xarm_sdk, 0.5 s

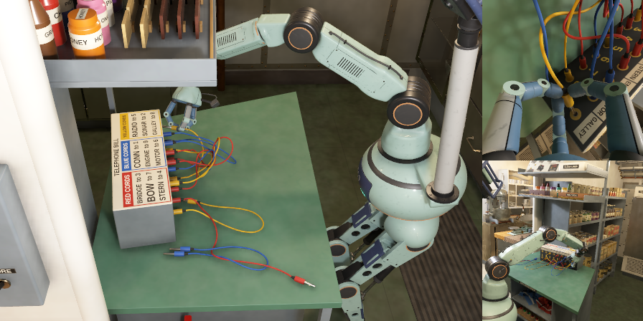R 658 -64 83, 28 56 -78, 61 53 59, 6, tips 0 -8 130, 10 11 133, -10 -2 129. Base. Camera 521 1277 1112, -4 -76 -65, -100 3 2
arm.set_servo_cartesian([658.2, -64.3, 83.1, 143.0, -11.2, 139.2])
arm.set_gripper_position(37)
arm.move_thumb(0.0, -8.2, 129.7)
arm.move_index(10.5, 10.7, 132.5)
arm.move_middle(-9.9, -2.0, 129.0)
base.move(0.0, 0.0, 0.0)

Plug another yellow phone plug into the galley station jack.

arm.set_servo_cartesian([664.2, -63.8, 85.7, 143.0, -11.1, 139.1])
arm.set_gripper_position(0)
arm.move_thumb(0.0, 0.7, 123.6)
arm.move_index(-5.7, -3.0, 118.4)
arm.move_middle(5.1, -2.9, 119.7)
